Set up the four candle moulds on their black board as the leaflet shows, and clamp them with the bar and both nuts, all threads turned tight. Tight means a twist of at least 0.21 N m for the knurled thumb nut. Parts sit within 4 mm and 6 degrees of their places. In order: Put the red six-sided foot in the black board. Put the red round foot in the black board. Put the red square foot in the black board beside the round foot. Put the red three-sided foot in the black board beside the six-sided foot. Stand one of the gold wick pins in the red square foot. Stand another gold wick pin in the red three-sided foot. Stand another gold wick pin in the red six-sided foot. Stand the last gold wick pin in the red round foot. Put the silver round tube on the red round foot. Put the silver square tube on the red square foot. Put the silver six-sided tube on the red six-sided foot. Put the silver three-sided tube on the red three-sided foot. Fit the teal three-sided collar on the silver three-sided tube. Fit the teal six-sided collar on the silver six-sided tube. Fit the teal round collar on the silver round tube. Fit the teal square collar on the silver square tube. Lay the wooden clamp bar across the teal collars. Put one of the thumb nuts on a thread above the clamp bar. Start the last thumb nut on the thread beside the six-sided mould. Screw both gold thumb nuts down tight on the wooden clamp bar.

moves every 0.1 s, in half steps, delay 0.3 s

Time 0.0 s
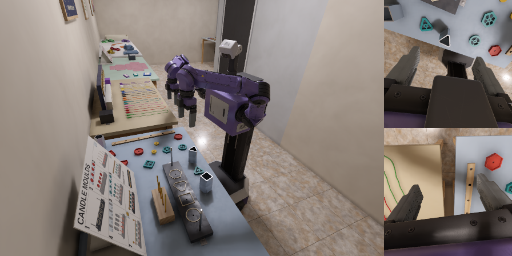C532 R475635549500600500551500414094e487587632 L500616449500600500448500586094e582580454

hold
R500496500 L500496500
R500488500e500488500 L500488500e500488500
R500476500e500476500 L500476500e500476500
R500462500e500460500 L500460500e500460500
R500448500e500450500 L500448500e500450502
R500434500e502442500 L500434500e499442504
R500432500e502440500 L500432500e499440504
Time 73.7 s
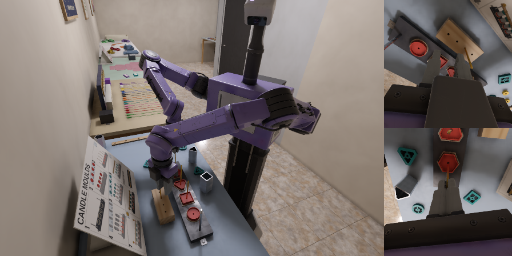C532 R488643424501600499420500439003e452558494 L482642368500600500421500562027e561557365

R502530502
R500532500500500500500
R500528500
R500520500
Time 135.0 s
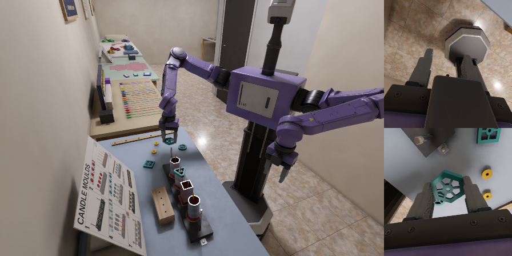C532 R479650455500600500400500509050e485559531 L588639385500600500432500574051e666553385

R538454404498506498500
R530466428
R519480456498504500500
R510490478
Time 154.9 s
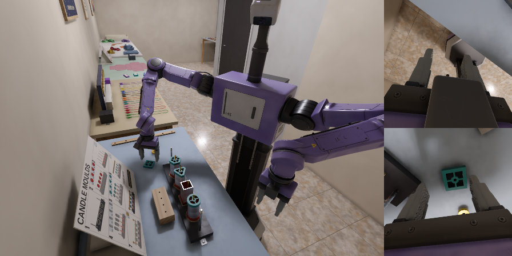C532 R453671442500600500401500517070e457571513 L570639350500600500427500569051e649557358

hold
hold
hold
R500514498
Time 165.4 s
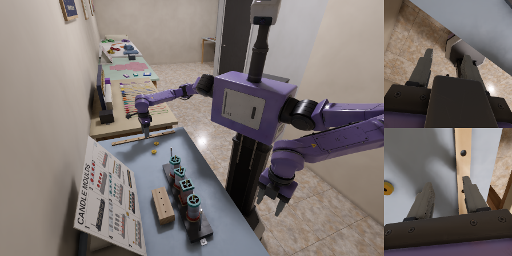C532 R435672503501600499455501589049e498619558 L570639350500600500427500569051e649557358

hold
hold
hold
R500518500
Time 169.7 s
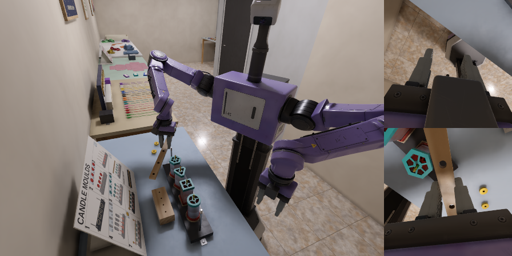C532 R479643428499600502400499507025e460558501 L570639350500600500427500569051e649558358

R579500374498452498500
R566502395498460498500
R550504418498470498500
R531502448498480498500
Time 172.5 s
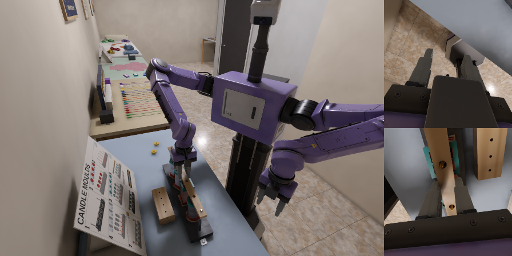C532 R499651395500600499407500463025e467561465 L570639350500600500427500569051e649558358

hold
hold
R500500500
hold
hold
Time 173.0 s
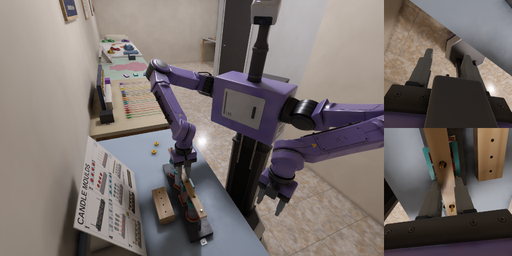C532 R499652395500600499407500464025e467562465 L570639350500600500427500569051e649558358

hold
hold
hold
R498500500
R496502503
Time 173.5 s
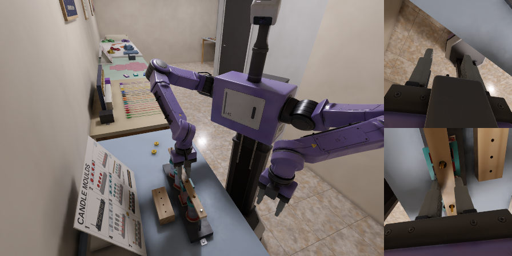C532 R499652395500600499407500464025e467562465 L570639350500600500427500569051e649558358

hold
R501502504
hold
R504502499
R504502497
R499502496
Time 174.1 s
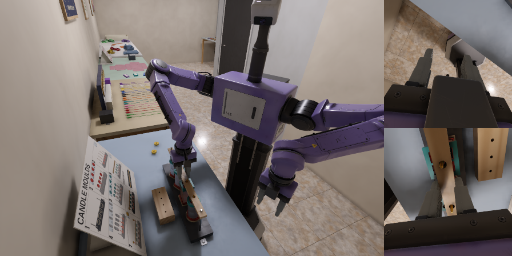C532 R499652395500600499407500464025e467562465 L570639350500600500427500569051e650558358

hold
R498500500
hold
R500504502
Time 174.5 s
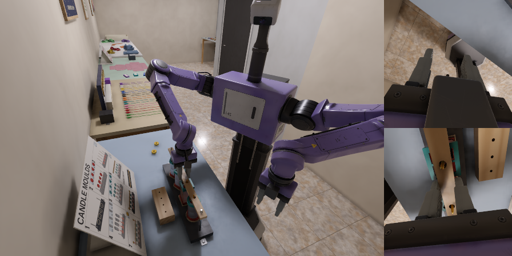C532 R499653395500600500407500464025e467562464 L570639350500600500427500569051e649558358

hold
R500504500
hold
hold
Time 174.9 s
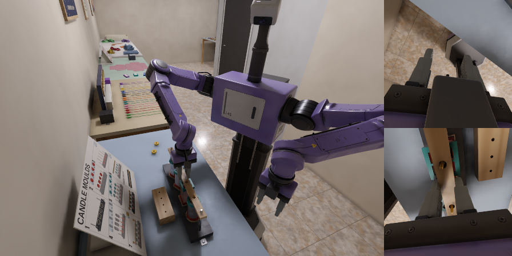C532 R499653395500600500407500463025e467562464 L570639350500600500427500569051e649558358

R500502500498500498510
hold
R500500500
R500494500
R498478502
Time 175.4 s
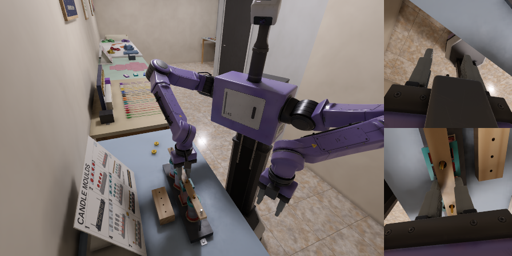C532 R499653395500600500407500463035e467562464 L570639350500600500427500569051e649558358

R497460507
R487450521
R476448539500498500504
R457458569500496500500
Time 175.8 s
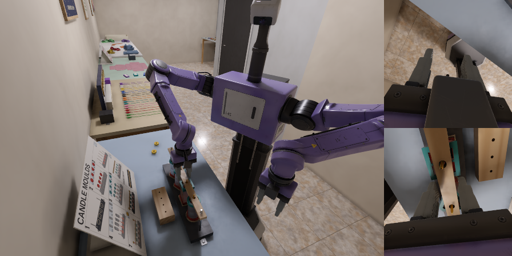C532 R499652395500600499407500463035e467562465 L570639350500600500427500569051e649558358

R442472594500496500504
R429486614502496500500
R425492623502494500500
R421498628
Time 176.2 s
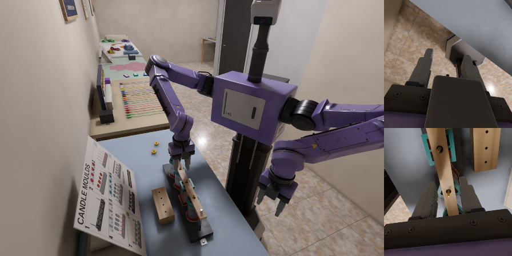C532 R496645400500600499407500463039e465558472 L570639349500600500427500569051e649558358

R424502630502494500505
R424506630502494502500
R425512625502494502500
R433524612
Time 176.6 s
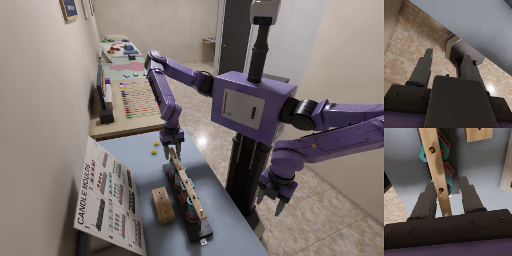C532 R484643418500600499408500460042e460558493 L570639350500600500427500569051e650558358

R442540598502496500500
R446562593502496500500
R444580593502494502503
R442592598
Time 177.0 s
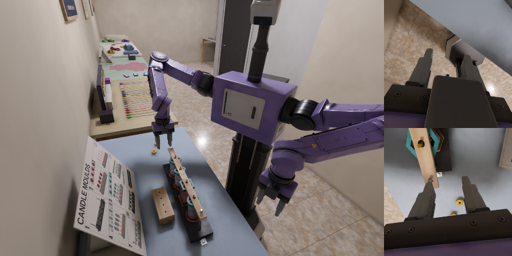C532 R472644438500600499409500458047e460564517 L570639350500600500427500569051e650558358

R442596598502494502500e549658605
R444598595e568668595
R446598593502496500500
R455586579
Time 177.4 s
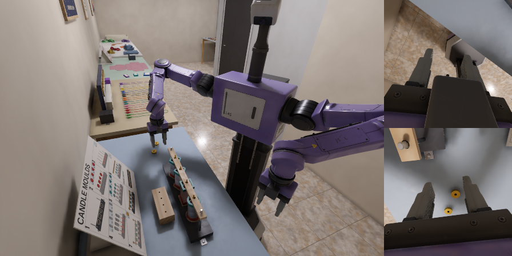C532 R464654452500600499410500456050e463578534 L570639349500600500427500569051e650558358

R466570561504498501500
R480546538
hold
R496510509
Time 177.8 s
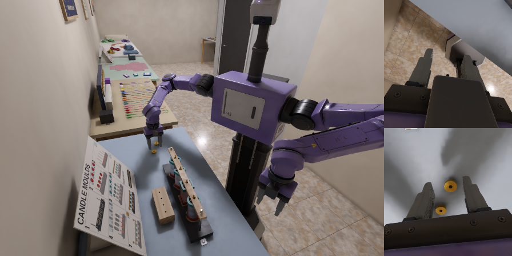C532 R455669466501600499412500453050e474601547 L570639350500600500427500569051e650558358

hold
hold
hold
R498516500
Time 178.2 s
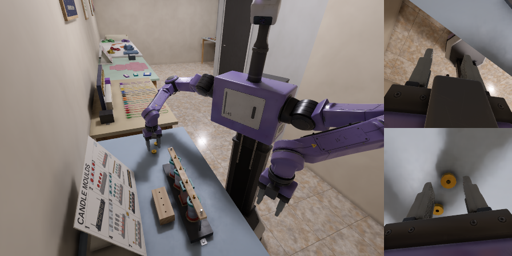C532 R453675470500600500412500453050e477604549 L570639350500600500427500569051e649558358

R498532500
R498542500498500500500
R498540500
R500528500
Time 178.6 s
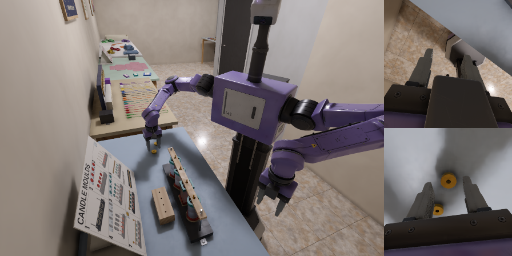C532 R453677471500600501412500453050e477604549 L570639350500600500427500569051e649558358

hold
hold
hold
hold
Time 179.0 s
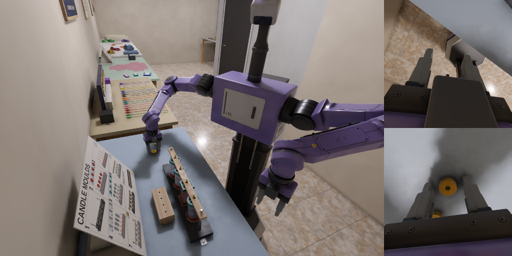C532 R453682471500600500412500453050e476604548 L570639350500600500427500569051e649558358

R500500500500500500460
R500500500500500500460
R500500500500500500464
hold
hold
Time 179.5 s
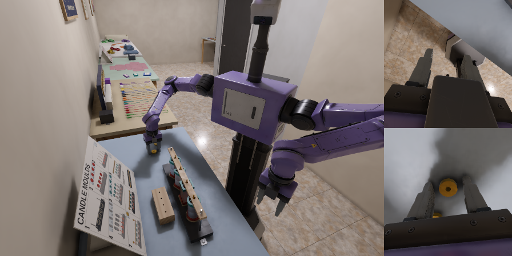C532 R453682471500600500412500453028e476604548 L570639350500600500427500569051e649558358

hold
R500478498
R501456496
R511430480
R522414462
R535404437
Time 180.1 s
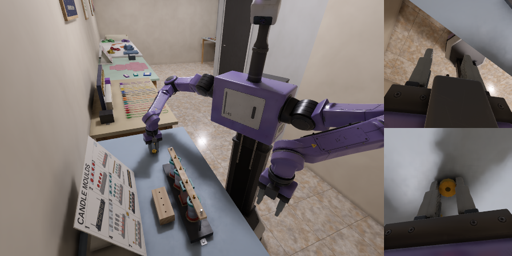C532 R453681470500600499412499453028e476604548 L570639350500600500427500569051e649558358

R544402417
R549402408
R552404403
R559408398
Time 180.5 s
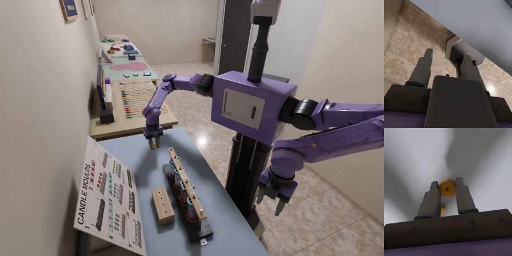C532 R456668464499600499412499453028e473600547 L570639350500600500427500569051e649558358

R564416391500502498500
R569430384
R571446375
R572462369
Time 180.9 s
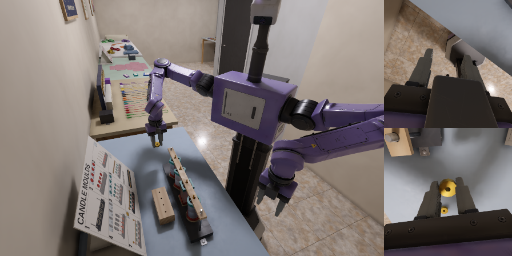C532 R463653449499600500412499453028e463574531 L570639350500600500427500569051e649558358

R576472367
R577482364
R577488364
R577494364
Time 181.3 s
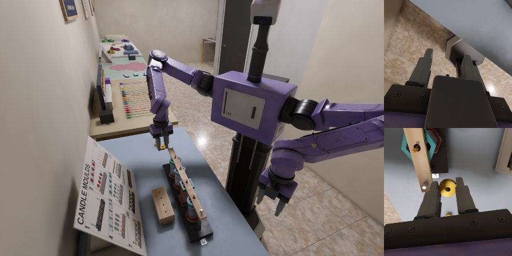C532 R473644430499600501411500453028e460560510 L570639350500600500427500569051e649558358

R577496364
R577498364
R577498364
R575498365
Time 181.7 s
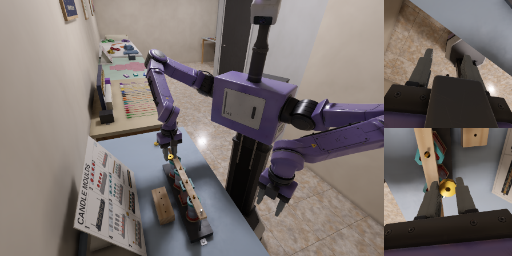C532 R485642410499600501412500453028e462556486 L570639350500600500427500569051e649558358

R575498365
R575500365
R573500365
R573498365
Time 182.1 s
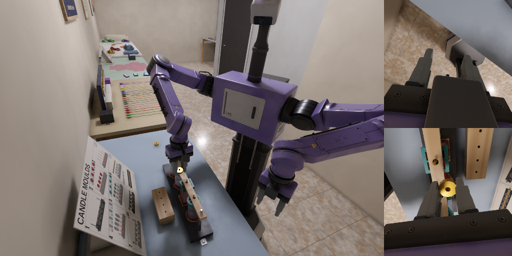C532 R496642389500600501412500453028e469557465 L570639350500600500427500569051e649558358

R570498372
R560498392
R546500417
R527500448
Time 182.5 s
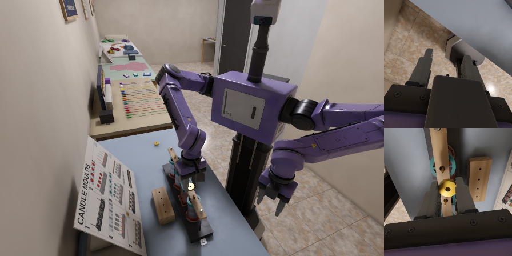C532 R507642368500600501412500453028e481562447 L570639350500600500427500569051e649558358

hold
hold
R499498496
hold
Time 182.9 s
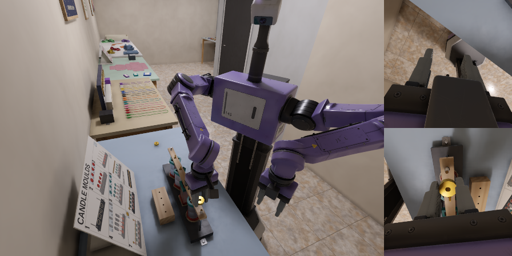C532 R514642356500600501412500453028e494569436 L570639349500600500427500569051e649558358

hold
R500500500
R502504498
R503508495
R503510493
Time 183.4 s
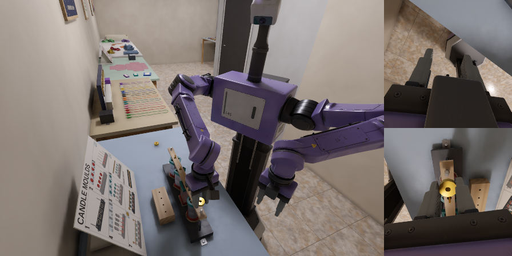C532 R514642355500600500412500453028e496569435 L570639350500600500427500569051e649558358

R504510491
R504512491
R505512493
R505512493
